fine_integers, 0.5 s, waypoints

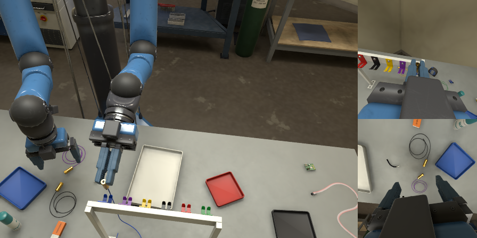R 565 -141 131, 0 0 -100, 0 -100 0, 94. L 753 11 316, 91 -34 -26, -35 -94 0, 10. Base. Camera 1026 79 815, -61 19 -77, 24 97 5
56459,-14052,13127,-31415,-4,16,9400,75321,1104,31560,22983,-4121,17639,1035,0,0,0

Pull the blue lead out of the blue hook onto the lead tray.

56433,-14034,13151,-31418,-4,3,9400,70236,3695,50560,22413,-5086,17205,13,14,2,0
